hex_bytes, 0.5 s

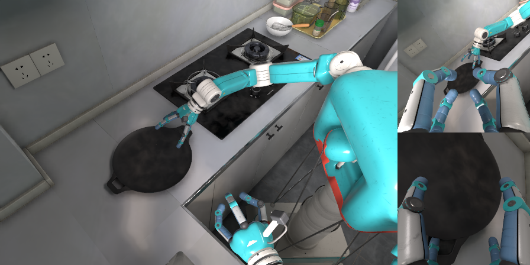R -90 824 651, -64 71 -29, -40 1 92, 126, tips 0 -73 123, 72 0 123, 0 72 123, -71 0 124. L 82 564 246, -33 22 92, 88 -27 38, 37, tips 0 28 123, 23 0 122, 0 -23 122, -23 0 122. Camera 884, 1 79 62, 100 -2 0

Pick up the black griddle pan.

7CF3027A198A8FE69B0008008008008008008008008008007F28007F67C76C36A3AD777F4C8AF58008008008438008178007BD8177BD800817
